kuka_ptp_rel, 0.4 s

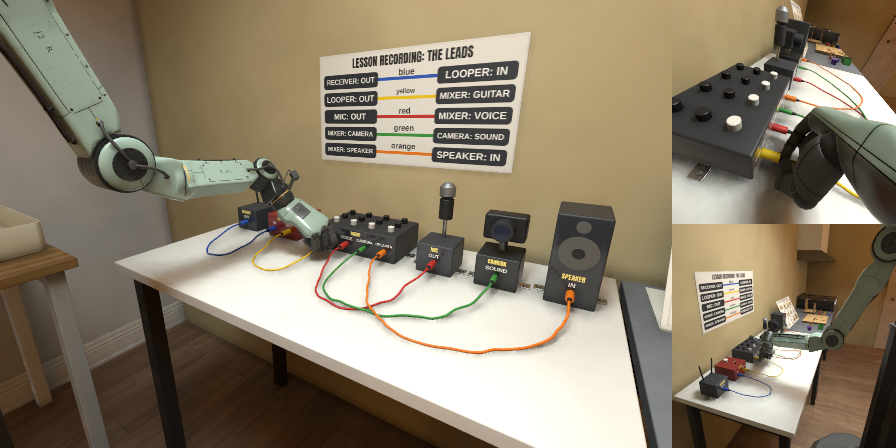R joints 17 16 69 -37 -69 109, 604 -282 17, 39 -7 -92, -33 -94 -7, 0, tips 21 46 127, 25 64 130, 8 54 76, -14 50 69. Torso joints 742. Base. Camera -259 -622 375, 90 31 -30, 32 -95 -1

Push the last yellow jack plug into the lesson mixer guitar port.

PTP_REL {A1 0.08, A2 -3.52, A3 5.57, A4 0.44, A5 -1.39, A6 -1.23}
GRIP(8.7)
SET_thumb({thumb_x -2.8, thumb_y -35.8, thumb_z 11.9})
SET_index({index_x -5.5, index_y 36.2, index_z 12.2})
SET_middle({middle_x 0.0, middle_y -2.0, middle_z 9.1})
SET_ring({ring_x 0.0, ring_y 0.0, ring_z 8.1})
SET_base({forward 0.9, left 0.0, turn_left 0.06})
